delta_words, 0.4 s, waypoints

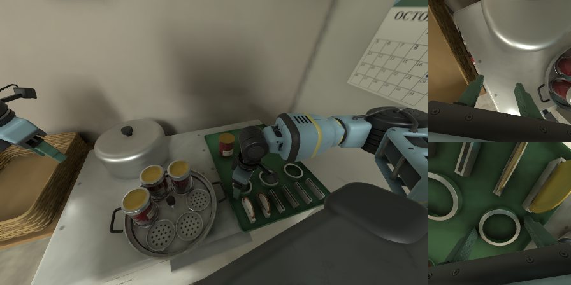R 102 476 291, -1 100 0, -53 0 -85, 88. L -439 292 272, 4 99 17, 95 1 -31, 58. Base. Camera 496, 0 68 74, 100 0 0

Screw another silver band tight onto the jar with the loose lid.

R left 1 tipaway 0 close 40 L up 1 B500500500
